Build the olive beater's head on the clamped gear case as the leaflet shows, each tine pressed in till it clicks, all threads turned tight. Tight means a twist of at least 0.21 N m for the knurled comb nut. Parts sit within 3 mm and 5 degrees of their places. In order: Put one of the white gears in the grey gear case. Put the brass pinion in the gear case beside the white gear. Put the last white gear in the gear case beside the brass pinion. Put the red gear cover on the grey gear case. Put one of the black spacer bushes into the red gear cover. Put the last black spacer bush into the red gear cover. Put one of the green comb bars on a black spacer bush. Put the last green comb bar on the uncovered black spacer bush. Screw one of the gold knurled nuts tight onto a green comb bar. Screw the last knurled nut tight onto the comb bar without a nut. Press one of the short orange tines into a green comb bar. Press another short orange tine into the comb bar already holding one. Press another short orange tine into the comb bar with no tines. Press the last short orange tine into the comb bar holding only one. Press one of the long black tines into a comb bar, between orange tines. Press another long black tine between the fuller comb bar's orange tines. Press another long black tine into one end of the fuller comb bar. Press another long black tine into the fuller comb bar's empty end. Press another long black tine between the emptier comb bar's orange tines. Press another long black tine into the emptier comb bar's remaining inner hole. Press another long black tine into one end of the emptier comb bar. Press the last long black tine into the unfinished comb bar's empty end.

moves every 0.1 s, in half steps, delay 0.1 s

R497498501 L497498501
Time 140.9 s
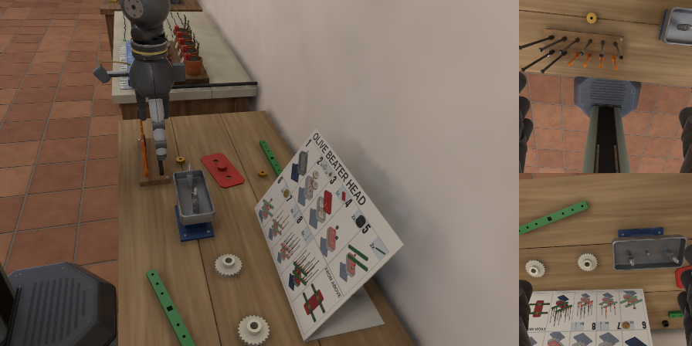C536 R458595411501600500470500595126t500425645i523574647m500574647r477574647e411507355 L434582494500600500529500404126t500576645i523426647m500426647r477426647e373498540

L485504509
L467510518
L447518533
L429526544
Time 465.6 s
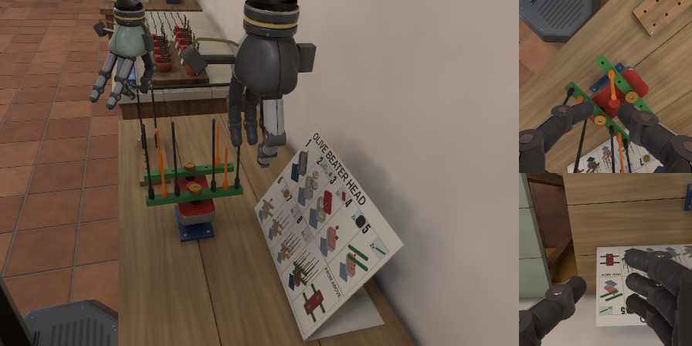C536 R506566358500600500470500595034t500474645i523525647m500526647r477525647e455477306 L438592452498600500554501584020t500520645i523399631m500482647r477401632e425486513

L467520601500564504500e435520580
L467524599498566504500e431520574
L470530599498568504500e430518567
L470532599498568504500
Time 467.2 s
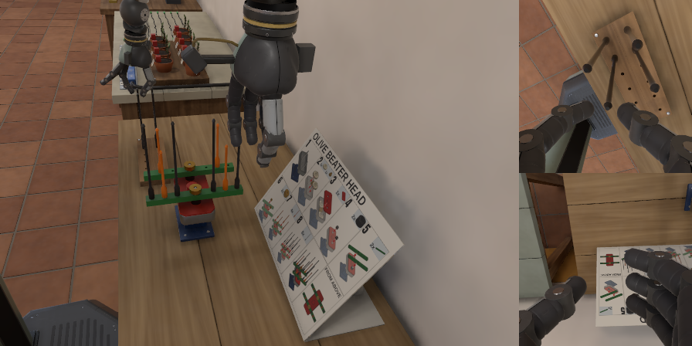C536 R506566358500600500470500595034t500474645i523525647m500526647r477525647e455477306 L417629523492600501596508475020t500520645i523399631m500482647r477401632e368515553

L499570497e523540493
L496554498e518526495
L496536498
L498518499
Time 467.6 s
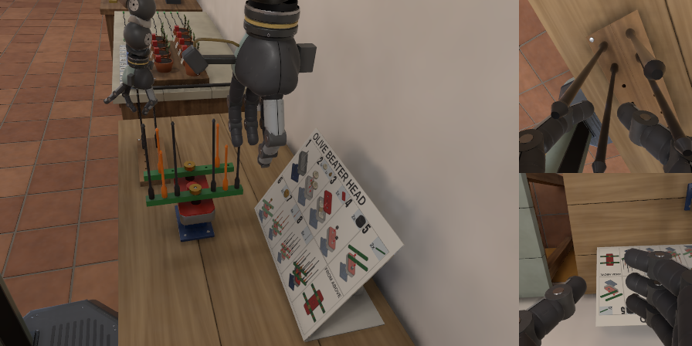C536 R506566358500600500470500595034t500474645i523525647m500526647r477525647e455477306 L417644523491600502596509475020t500520645i523399631m500482647r477401632e373524551

L498504499
hold
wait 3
L500498496
hold
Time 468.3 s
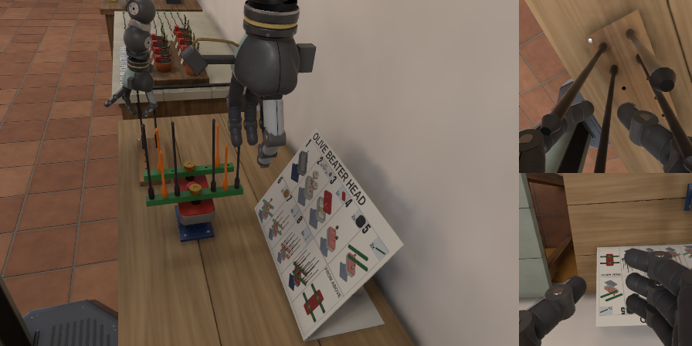C536 R506566358500600500470500595034t500474645i523525647m500526647r477525647e455477306 L417645523492600502596509475020t500520645i523399631m500482647r477401632e374525551

hold
hold
L499500502t500496500i500498498m500504500r500497497
L501500503t500495500m500506500
L499500502t500495500
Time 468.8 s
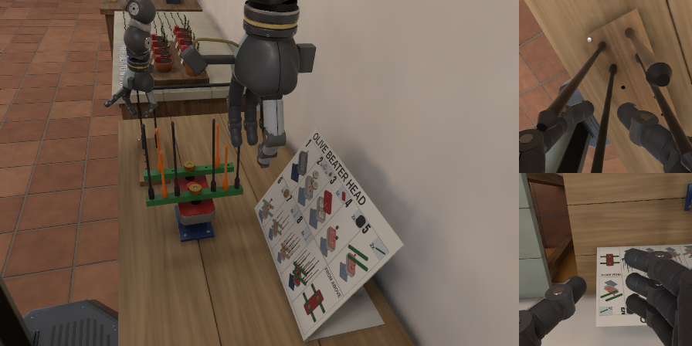C536 R506566358500600500470500595034t500474645i523525647m500526647r477525647e455477306 L417645523492600502596509475019t500519645i523399631m500483647r477401632e375525551

Lt500495500m500506500
Lt500495500m500506500r500496496
L498496499t500495500m500506500
L498482499t500495500m500506500
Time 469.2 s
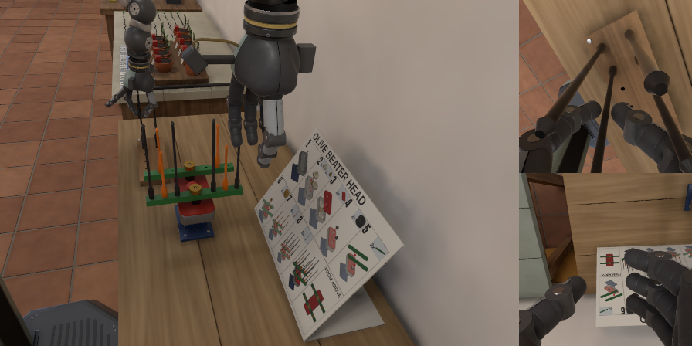C536 R506566358500600500470500595034t500474645i523525647m500526647r477525647e455477306 L417645523492600502596509475006t500514645i523400632m500489647r477402633e375525551

L502464496t500499500m500503499
L509448486t500496498i500498499m500507496r500497497
L519436473t500493496i500502502m500512493r500501500
L535434452500504500500i500506505r500504503
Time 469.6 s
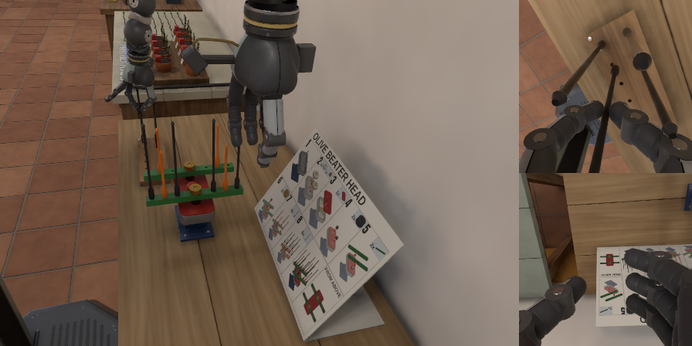C536 R506566358500600500470500595034t500474645i523525647m500526647r477525647e455477306 L418639522492600502596508475003t500512646i523400632m500492647r477402633e373523552

L550438435500508500500t500492497m500512495r500505504
L558444426500512500500i500507505r500504503
L564446424500516500500i500506505e588476472
L562448423500520500500r500502501e594474464
